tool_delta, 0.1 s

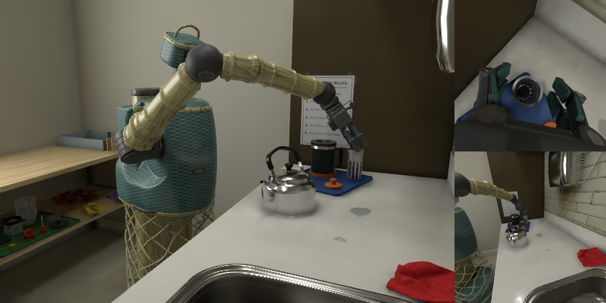R 488 264 1361, 59 81 -6, -10 0 -99, 80. Camera 407, 0 21 98, 100 0 0

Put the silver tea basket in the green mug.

R500500500500500500460
